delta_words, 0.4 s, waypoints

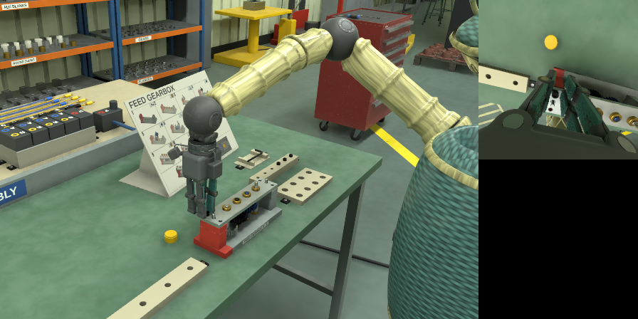R -64 596 969, 0 100 0, 61 0 80, 20. Base. Camera 1527, 2 44 90, 100 -4 0

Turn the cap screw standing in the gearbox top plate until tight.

R left 5 near 15 ccw 48 B500500500
